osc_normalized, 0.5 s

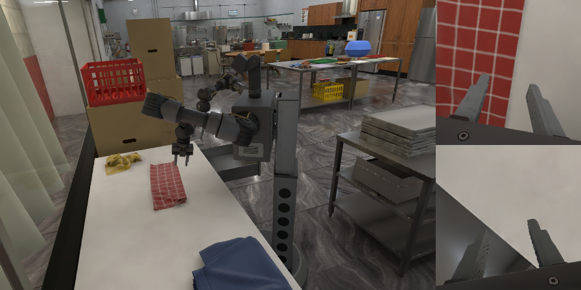R 479 -296 925, 22 21 -95, 97 -1 22, 48. L 442 98 925, 24 -10 -97, -89 -41 -18, 47. Base. Camera -121 1333 1604, 25 -88 -40, -97 -25 -5

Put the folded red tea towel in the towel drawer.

[0.059, 0.313, 0.002, 0.002, 0.067, -0.255, 0.06, 0.219, 0.106, -0.001, -0.014, 0.126, 0.482, 0.02, 0.000, 0.000, 0.000]
